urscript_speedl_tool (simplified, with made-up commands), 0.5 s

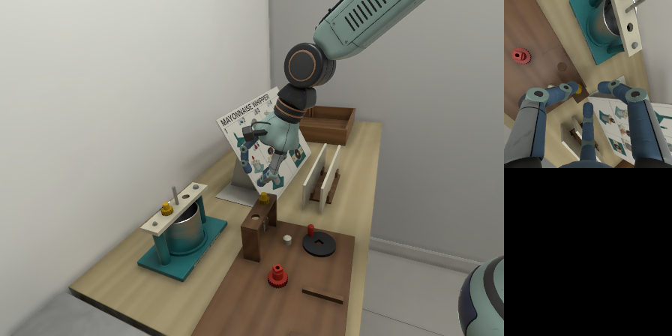R -1 307 538, -40 91 11, -16 -18 97, 35, tips 0 -26 147, 22 13 146, -22 13 146. Base. Camera 498, -3 48 88, 100 6 0

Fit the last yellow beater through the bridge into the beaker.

speedl(in_tool([-0.041, -0.009, 0.044, -0.01, 0.00, -0.05]), a=5)
rq_move(192)
set_thumb([0.000, 0.000, 0.000])
set_index([0.000, 0.000, 0.000])
set_middle([0.000, 0.000, 0.000])
set_base([0.000, 0.000, 0.000])
